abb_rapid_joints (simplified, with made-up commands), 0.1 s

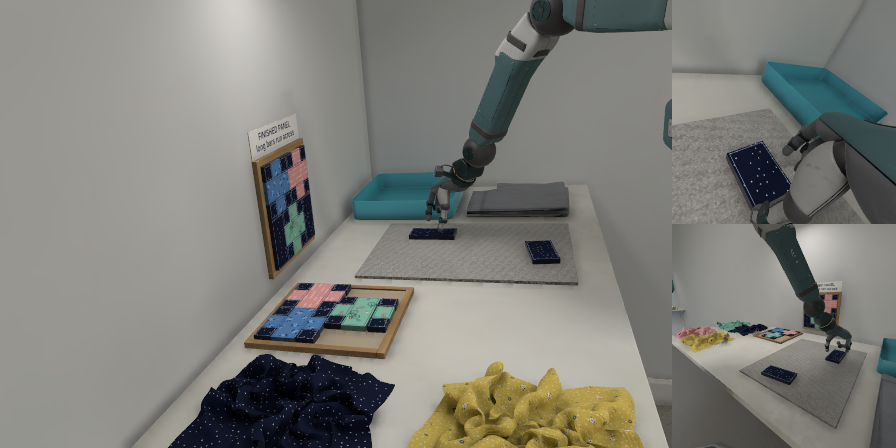R joints 59 75 76 -11 26, 434 -568 49, 29 4 -96, 18 -98 1, 46, tips 15 5 125, 15 88 125, 6 43 74. Torso joints 796. Base. Camera 685 837 518, 0 -95 -30, -99 3 -10
MoveAbsJ [59.0,74.8,75.5,-11.2,26.2], v10, fine, tool0;
g_MoveTo 45.8;
Set_thumb [15.4,5.1,124.6];
Set_index [15.2,88.4,125.4];
Set_middle [6.2,43.5,74.3];
Set_torso [795.8];
Set_base [0.0,0.0,0.0];

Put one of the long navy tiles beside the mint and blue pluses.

MoveAbsJ [58.5,74.8,73.5,-7.2,16.8], v200, fine, tool0;
g_MoveTo 46.1;
Set_thumb [15.4,5.2,124.6];
Set_index [15.3,88.6,125.4];
Set_middle [6.2,43.5,73.7];
